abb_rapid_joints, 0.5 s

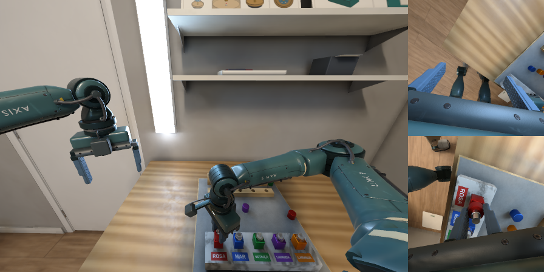R joints 89 55 -100 130 -97 83 160, 338 -189 102, 0 0 -100, 100 9 0, 27. L joints 111 19 -92 79 -72 98 -119, 492 62 305, 0 0 -100, 0 -100 0, 110. Torso joints 432. Base. Camera 114 -38 545, 84 -37 -40, -41 -91 0
T_ROB_R: MoveAbsJ [89.4,54.9,-99.6,130.0,-96.9,82.6,160.2], vmax, fine, tool0;
T_ROB_R: g_MoveTo 27.3;
T_ROB_L: MoveAbsJ [110.7,18.9,-92.0,78.7,-71.6,98.4,-119.3], vmax, fine, tool0;
T_ROB_L: g_MoveTo 110.0;
Set_torso [432.2];
Set_base [0.0,0.0,0.0];

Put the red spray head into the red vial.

T_ROB_R: MoveAbsJ [91.1,54.8,-101.4,130.0,-96.4,81.7,151.1], vmax, fine, tool0;
T_ROB_R: g_MoveTo 42.3;
T_ROB_L: MoveAbsJ [110.8,18.9,-92.0,78.6,-71.5,98.5,-119.3], vmax, fine, tool0;
Set_torso [431.3];
Set_base [-0.2,0.0,0.0];
